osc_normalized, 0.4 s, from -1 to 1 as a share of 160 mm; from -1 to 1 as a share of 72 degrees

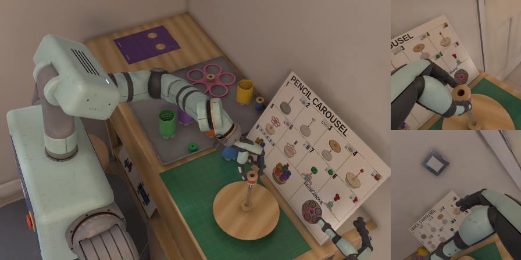R 495 -403 367, 24 97 -7, 90 -25 -37, 81, tips 13 -10 103, 18 89 104, 3 90 105. L 473 -144 209, -14 -44 -89, -96 28 1, 13, tips 13 -20 105, 13 -54 106, 6 -38 53. Base. Camera 49 -641 1116, 30 58 -75, 89 -45 1

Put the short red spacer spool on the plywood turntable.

[0.000, 0.000, 0.000, 0.000, 0.000, 0.000, -1.00, 0.000, 0.000, 0.000, 0.000, 0.000, 0.000, 0.000, 0.000, 0.000, -0.004, 0.002, -0.209, 0.000, 0.000, 0.000, 1.00, 0.000, 0.000, 0.000, 0.000, 0.000, 0.000, 0.000, 0.000, 0.000, 0.000, 0.000, 0.000]
